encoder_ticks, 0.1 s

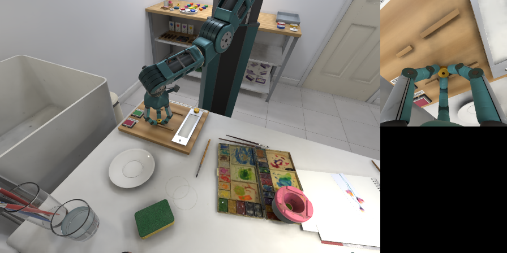R joints 59 33 49 -34 -104 -59, 254 -400 35, 0 1 -100, 100 -3 0, 20, tips 0 -19 151, 16 9 151, -16 9 151. Torso joints 718. Base. Camera 780 -392 539, -67 16 -72, 18 98 5
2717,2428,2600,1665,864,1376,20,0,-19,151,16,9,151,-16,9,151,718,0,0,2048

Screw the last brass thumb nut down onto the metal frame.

2717,2428,2602,1665,863,1375,4,0,-5,145,-1,-1,141,1,-1,141,718,0,0,2048
